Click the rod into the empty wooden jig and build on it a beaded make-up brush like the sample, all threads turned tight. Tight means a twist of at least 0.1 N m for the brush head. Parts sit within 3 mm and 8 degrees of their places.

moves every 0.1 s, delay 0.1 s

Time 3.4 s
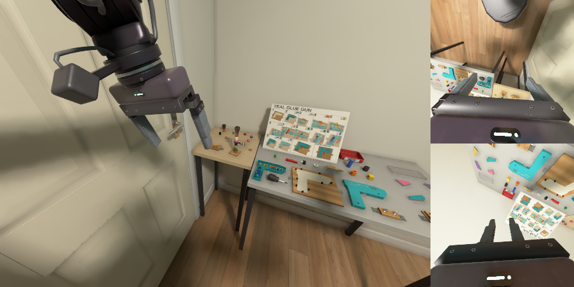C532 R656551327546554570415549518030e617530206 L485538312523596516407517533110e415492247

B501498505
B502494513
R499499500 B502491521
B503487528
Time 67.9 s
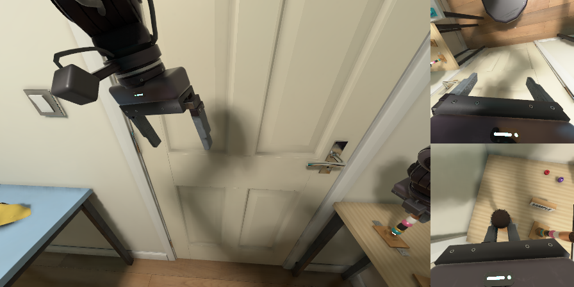C532 R655604314552585510520500402020e620518237 L485538312523596516407517533110e415492247

hold
R499500498500500500500
hold
R499500499500500500522
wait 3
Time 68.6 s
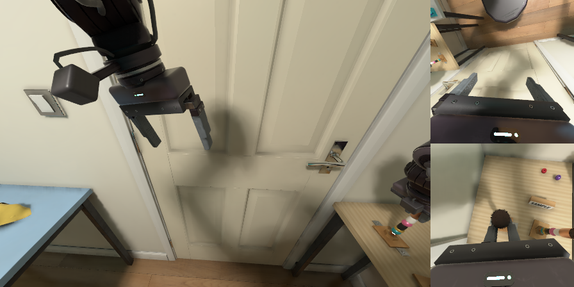C532 R655604314552585509517500401020e621519239 L485538312523596516407517533110e415492247

hold
hold
R500498498500500501500
R500498499499500506500
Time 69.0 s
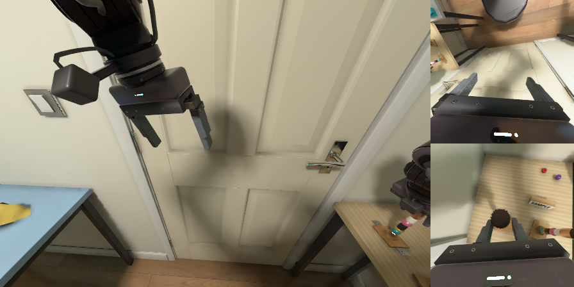C532 R655605314552585509517500401042e621519239 L485538312523596516407517533110e415492247

R500499499498500511500e499498502
R500500499498500514500e496495504
R500500499498500515500
R500500500498500516500
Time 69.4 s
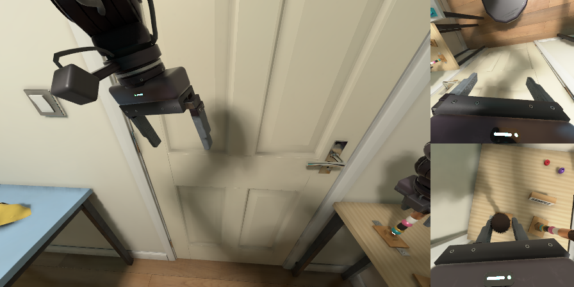C532 R655604314537593506517500401042e620518240 L485538312523596516407517533110e415492247

R500501499497500516500
R499501499497500516500e500500515
R499500499497500516500e497496518
R499499499498500513500
